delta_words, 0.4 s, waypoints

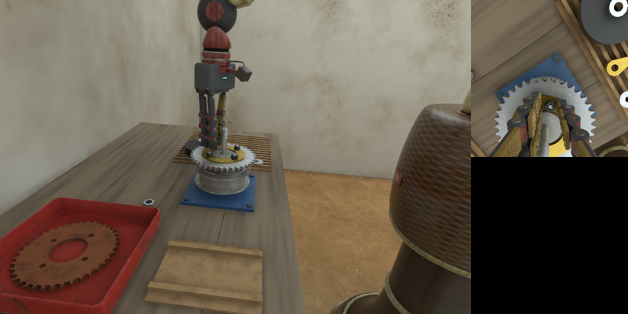R -40 229 628, 0 100 -1, 59 0 81, 22. Camera 356, 2 40 92, 100 -6 0

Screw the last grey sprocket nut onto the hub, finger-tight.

R away 1 ccw 13 close 12
